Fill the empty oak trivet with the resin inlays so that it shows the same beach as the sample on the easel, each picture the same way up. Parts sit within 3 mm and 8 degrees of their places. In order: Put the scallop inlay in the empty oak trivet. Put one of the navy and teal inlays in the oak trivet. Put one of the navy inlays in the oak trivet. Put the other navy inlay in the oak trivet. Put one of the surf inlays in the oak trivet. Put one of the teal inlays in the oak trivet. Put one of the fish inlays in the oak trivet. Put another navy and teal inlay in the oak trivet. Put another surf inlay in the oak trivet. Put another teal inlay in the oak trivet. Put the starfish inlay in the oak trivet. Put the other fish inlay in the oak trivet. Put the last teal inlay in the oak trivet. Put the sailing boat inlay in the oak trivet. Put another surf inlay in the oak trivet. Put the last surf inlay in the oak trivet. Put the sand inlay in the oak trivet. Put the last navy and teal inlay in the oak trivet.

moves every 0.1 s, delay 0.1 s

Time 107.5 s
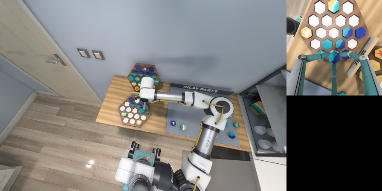C561 R507702339498600501518500598043t500471699i525514700m477513700e590619299

R500525500
R499518499500501499500
R499510499
R499505498t500501500m502498499
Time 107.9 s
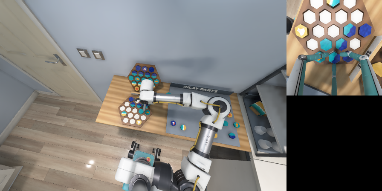C561 R507709339499600500519500598043t500471699i525514700m477513700e590622300

R499503499i499500500m501499500
R499502500t500499500i501500500m499500500
Rt500499500i501501500m499501500
Rt500498500i502501500m498501500
